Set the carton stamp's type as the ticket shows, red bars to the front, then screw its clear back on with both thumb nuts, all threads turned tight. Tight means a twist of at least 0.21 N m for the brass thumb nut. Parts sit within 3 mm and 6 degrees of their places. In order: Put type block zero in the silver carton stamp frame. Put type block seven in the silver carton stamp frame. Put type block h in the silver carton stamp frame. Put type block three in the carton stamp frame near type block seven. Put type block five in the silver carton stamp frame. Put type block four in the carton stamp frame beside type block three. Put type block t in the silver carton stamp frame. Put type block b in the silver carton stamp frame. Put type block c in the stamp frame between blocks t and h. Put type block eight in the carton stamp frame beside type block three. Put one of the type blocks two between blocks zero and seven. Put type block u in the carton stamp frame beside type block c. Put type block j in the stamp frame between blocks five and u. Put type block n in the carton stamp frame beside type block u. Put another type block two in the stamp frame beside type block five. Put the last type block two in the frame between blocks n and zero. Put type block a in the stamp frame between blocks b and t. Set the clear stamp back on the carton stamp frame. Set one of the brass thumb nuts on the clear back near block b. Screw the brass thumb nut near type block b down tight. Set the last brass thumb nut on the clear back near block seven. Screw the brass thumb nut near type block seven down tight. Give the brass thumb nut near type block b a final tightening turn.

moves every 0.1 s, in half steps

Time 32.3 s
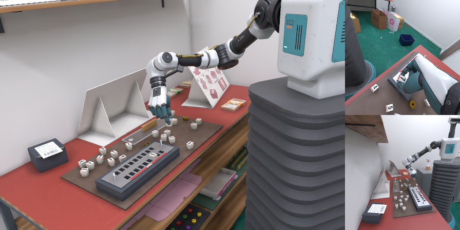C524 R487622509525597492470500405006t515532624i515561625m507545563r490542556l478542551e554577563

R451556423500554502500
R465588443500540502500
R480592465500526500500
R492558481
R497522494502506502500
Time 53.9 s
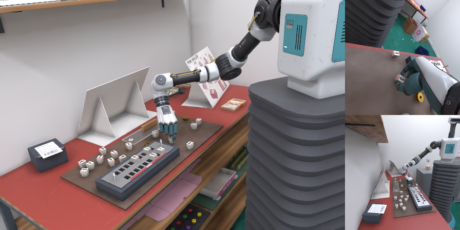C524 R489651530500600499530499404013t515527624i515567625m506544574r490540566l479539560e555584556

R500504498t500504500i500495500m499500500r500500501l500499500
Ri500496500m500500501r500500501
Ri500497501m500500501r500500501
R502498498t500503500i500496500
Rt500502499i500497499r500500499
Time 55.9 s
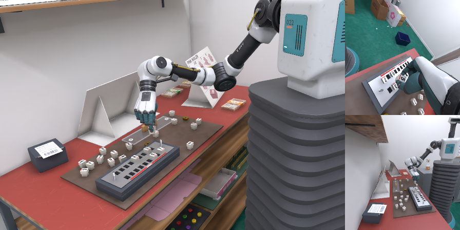C524 R470622495500600500482500402006t515532624i516561625m507545563r490541557l478542551e546592538

R446502384500544502500r499501499
R448518389502544502500
R451532395502540502500
R459556408502534502500
R472584436502524502500
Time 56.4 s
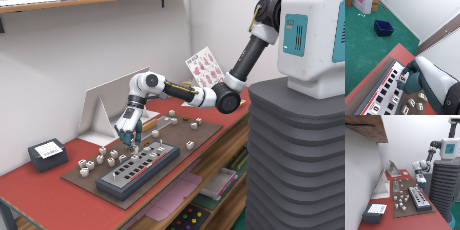C524 R456628467500600499448500415006t515532624i516561625m507545562r490542556l478542551e542599501

R485586462502516502500
R494556485502508502500
R499524496
hold
hold
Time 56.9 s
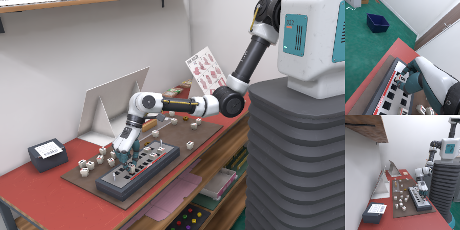C524 R454640462500600500441500419006t515532624i516561625m507545562r490542556l478542551e544600495

hold
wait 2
R504498500
hold
R504496500
hold
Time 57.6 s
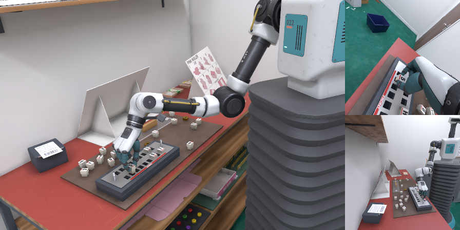C524 R454641462499600500442500419006t515532624i516561625m507545562r490542556l478542551e544600495

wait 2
R502500498500502500500
R500504498502504498500
R502506498502506498500
R500506498502504498500t502512497r500501500
R502508500
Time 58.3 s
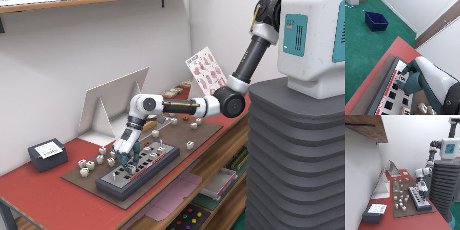C524 R454642462501600501439502421006t515532624i516561625m507545562r490542556l478542551e544600494

R502508500
R504508500
R504508500
R502506498t501506498i501494498
Rt500499500i500499500
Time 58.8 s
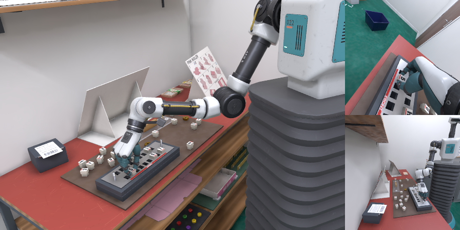C524 R454645462501600502439502421006t515533624i516562625m507545562r490543556l478542551e544600494

Rt500498500i500502500
Rt500497500i500504500
hold
hold
Rt500498500m500499502r500499501l500499501
